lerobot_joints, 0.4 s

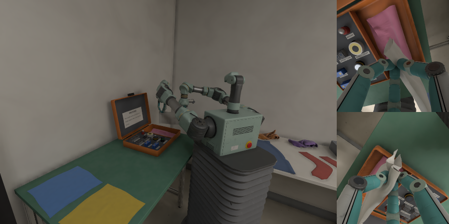R joints 107 3 -88 71 -116 119 72, 523 47 223, 2 2 -100, -73 68 0, 0, tips 0 -12 147, 5 2 149, -5 3 149. L joints 115 14 -117 47 -99 111 -51, 648 187 230, 4 5 -100, 74 -67 0, 2, tips 0 16 144, 5 0 147, -5 1 146. Torso joints 330. Base. Camera -602 677 622, 88 -39 -28, -39 -92 4
{"right_j1.pos": 107.4, "right_j2.pos": 3.0, "right_j3.pos": -88.0, "right_j4.pos": 71.3, "right_j5.pos": -115.6, "right_j6.pos": 119.1, "right_j7.pos": 71.9, "right_grip.pos": 0, "right_thumb_x.pos": 0.0, "right_thumb_y.pos": -11.9, "right_thumb_z.pos": 146.8, "right_index_x.pos": 4.9, "right_index_y.pos": 2.3, "right_index_z.pos": 149.1, "right_middle_x.pos": -5.0, "right_middle_y.pos": 3.1, "right_middle_z.pos": 149.3, "left_j1.pos": 114.8, "left_j2.pos": 14.3, "left_j3.pos": -117.1, "left_j4.pos": 47.2, "left_j5.pos": -98.7, "left_j6.pos": 111.0, "left_j7.pos": -50.8, "left_grip.pos": 1, "left_thumb_x.pos": 0.0, "left_thumb_y.pos": 16.2, "left_thumb_z.pos": 143.8, "left_index_x.pos": 5.4, "left_index_y.pos": 0.0, "left_index_z.pos": 146.7, "left_middle_x.pos": -4.6, "left_middle_y.pos": 1.4, "left_middle_z.pos": 146.4, "t1.pos": 330.2, "forward.pos": 0.0, "left.pos": 0.0, "turn_left.pos": 0.0}

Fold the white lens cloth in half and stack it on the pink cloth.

{"right_j1.pos": 106.6, "right_j2.pos": 2.5, "right_j3.pos": -88.0, "right_j4.pos": 69.6, "right_j5.pos": -115.9, "right_j6.pos": 118.1, "right_j7.pos": 71.8, "right_grip.pos": 16, "right_thumb_x.pos": 0.0, "right_thumb_y.pos": 6.7, "right_thumb_z.pos": 136.2, "right_index_x.pos": -21.9, "right_index_y.pos": -13.0, "right_index_z.pos": 127.4, "right_middle_x.pos": 22.5, "right_middle_y.pos": -12.6, "right_middle_z.pos": 127.6, "left_j1.pos": 114.0, "left_j2.pos": 15.1, "left_j3.pos": -115.9, "left_j4.pos": 47.3, "left_j5.pos": -98.8, "left_j6.pos": 108.1, "left_j7.pos": -49.9, "left_grip.pos": 10, "left_thumb_x.pos": 0.0, "left_thumb_y.pos": 8.1, "left_thumb_z.pos": 139.6, "left_index_x.pos": -16.5, "left_index_y.pos": 8.8, "left_index_z.pos": 131.5, "left_middle_x.pos": 16.5, "left_middle_y.pos": 9.3, "left_middle_z.pos": 132.3, "t1.pos": 330.2, "forward.pos": 0.0, "left.pos": -0.2, "turn_left.pos": 0.0}
